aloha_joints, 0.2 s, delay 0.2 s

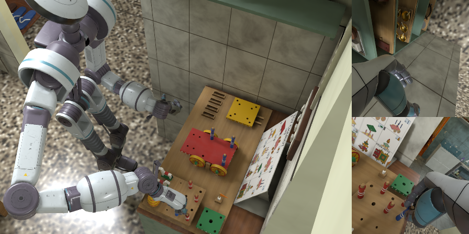R joints 68 77 -78 116 43 -55 61, 609 -418 969, 0 0 -100, 99 -13 0, 5, tips 22 44 153, 33 71 155, 9 69 154. L joints -4 2 -17 106 132 99 156, 332 275 711, -44 83 -34, -71 -9 70, 56, tips 22 -19 153, 30 -96 155, 6 -96 154. Torso joints 558. Base. Camera 834 -949 2585, -19 50 -84, 95 31 -3
[-0.072, 0.042, -0.292, 1.857, 2.312, 1.736, 2.729, 0.47, 0.022, -0.019, 0.153, 0.030, -0.096, 0.155, 0.006, -0.096, 0.154, 1.186, 1.340, -1.354, 2.016, 0.744, -0.951, 1.073, 0.04, 0.022, 0.044, 0.153, 0.033, 0.071, 0.155, 0.009, 0.069, 0.154, 0.558, 0.000, 0.000, 0.000]

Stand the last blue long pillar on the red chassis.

[-0.073, 0.042, -0.292, 1.855, 2.313, 1.735, 2.730, 0.47, 0.022, -0.020, 0.153, 0.030, -0.096, 0.155, 0.006, -0.096, 0.154, 1.245, 1.355, -1.328, 2.076, 0.808, -1.033, 1.055, 0.00, 0.023, 0.060, 0.148, 0.032, 0.062, 0.152, 0.008, 0.062, 0.151, 0.558, 0.000, 0.000, 0.000]
